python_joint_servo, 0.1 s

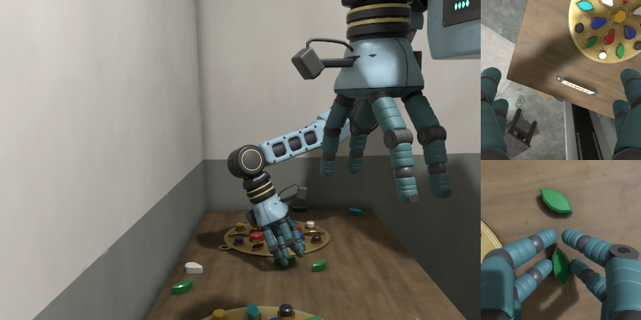R joints 3 24 -11 77 40 -97 -53, 325 -281 34, -36 23 -91, 53 84 0, 4, tips 19 -11 130, 19 9 129, -19 17 131, -19 -17 131. L joints 73 43 -83 110 -103 90 -24, 431 137 289, 0 0 -100, 0 -100 0, 112, tips 19 66 131, 19 -66 131, -19 -66 131, -19 66 131. Torso joints 871. Base. Camera 702 488 374, -33 -93 -15, -94 33 -4
right.servo_j([0.054, 0.426, -0.200, 1.350, 0.703, -1.690, -0.933])
right.gripper.move(0.004)
right.move_thumb(0.019, -0.011, 0.130)
right.move_index(0.019, 0.009, 0.129)
right.move_middle(-0.019, 0.017, 0.131)
right.move_ring(-0.019, -0.017, 0.131)
left.servo_j([1.278, 0.757, -1.452, 1.921, -1.798, 1.564, -0.419])
left.gripper.move(0.112)
left.move_thumb(0.019, 0.066, 0.131)
left.move_index(0.019, -0.066, 0.131)
left.move_middle(-0.019, -0.066, 0.131)
left.move_ring(-0.019, 0.066, 0.131)
torso.move(0.871)
base.move(0.000, 0.000, 0.000)

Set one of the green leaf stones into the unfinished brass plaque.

right.servo_j([-0.025, 0.479, -0.146, 1.498, 0.744, -1.760, -0.907])
right.gripper.move(0.015)
right.move_thumb(0.019, -0.016, 0.131)
right.move_index(0.019, 0.016, 0.131)
right.move_middle(-0.019, 0.016, 0.131)
right.move_ring(-0.019, -0.016, 0.131)
left.servo_j([1.278, 0.758, -1.452, 1.923, -1.798, 1.564, -0.418])
